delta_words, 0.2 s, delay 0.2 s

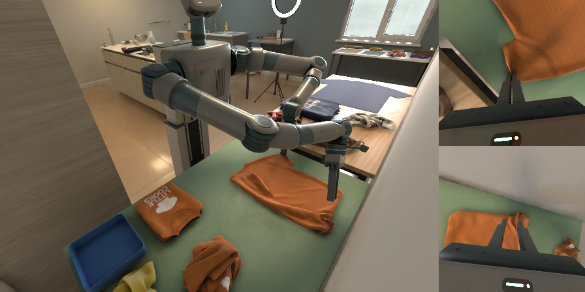R 408 616 520, -10 84 -53, -62 -47 -63, 32. L 330 681 892, 0 100 0, -95 0 -31, 4. Base. Camera 699, -2 57 82, 100 4 0

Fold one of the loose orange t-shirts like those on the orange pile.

R right 39 up 11 away 44 tipaway 12 tipright 12 L right 0 open 2 B500500500
